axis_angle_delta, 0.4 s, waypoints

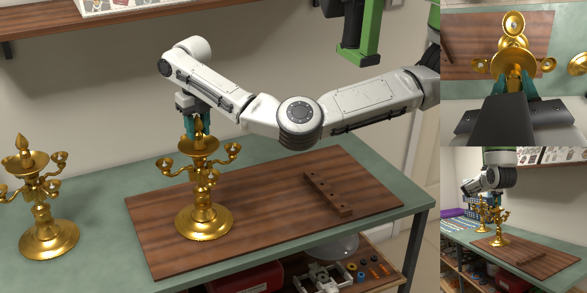R 653 504 330, 0 -1 -100, -16 99 -1, 35. Base. Camera -475 847 1035, 79 -28 -54, -36 -93 -4

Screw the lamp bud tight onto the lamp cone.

position: 0.0 0.0 0.0; rotation: 0.00 0.00 -1.00 5.0; gripper: 0.1
